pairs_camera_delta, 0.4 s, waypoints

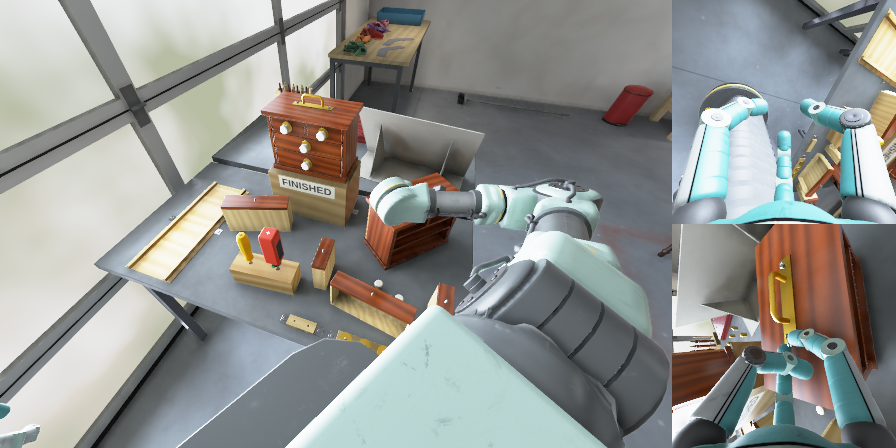R 188 -69 749, 32 -11 94, -25 95 20, 17, tips 0 24 114, 11 8 147, -10 7 147. L -451 284 364, -7 42 90, -55 -77 32, 43, tips 0 30 147, 26 -15 147, -26 -15 147. Base. Head -40 47. Camera 1511, 0 -68 -73

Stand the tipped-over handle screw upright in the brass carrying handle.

R: position x=+1 y=-4 z=-3 rotation rx=-12.7 ry=-3.7 rz=+6.2 grip=-4 thumb thumb_x=+0 thumb_y=+0 thumb_z=-1 index index_x=-3 index_y=+0 index_z=-1 middle middle_x=+3 middle_y=+0 middle_z=-1 | L: position x=+0 y=+0 z=+0 rotation rx=+0.1 ry=-0.1 rz=+0.1 grip=+1 thumb thumb_x=+0 thumb_y=+0 thumb_z=+0 index index_x=+1 index_y=-1 index_z=+0 middle middle_x=+0 middle_y=+0 middle_z=+0 | base forward=+0 left=+0 turn_left=+0.0 | head pan=+0.1 tilt=+0.0
